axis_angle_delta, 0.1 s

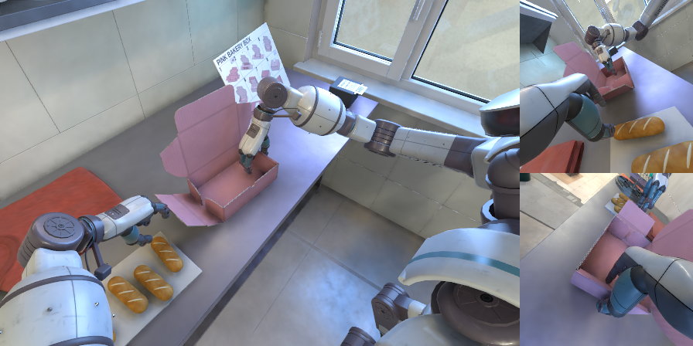R 731 8 29, 2 -14 -99, -8 99 -15, 27, tips 22 26 153, 22 91 155, 9 54 93. L 696 406 82, 8 -28 -96, -28 92 -29, 27, tips 21 -32 153, 21 -104 155, 9 -54 93. Camera 237 505 738, 47 -49 -73, -69 -72 4

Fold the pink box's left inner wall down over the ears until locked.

right position: 0.0 0.1 -1.5; rotation: -0.99 0.14 0.02 1.5; gripper: 3.9; thumb: 0.0 0.0 0.0; index: -0.3 2.5 -0.1; middle: 0.0 0.1 0.1
left position: 0.4 -2.5 -0.9; rotation: -0.88 -0.38 -0.29 1.4; gripper: 2.2; thumb: 0.0 0.1 0.0; index: 0.1 1.1 0.0; middle: 0.0 0.0 0.0
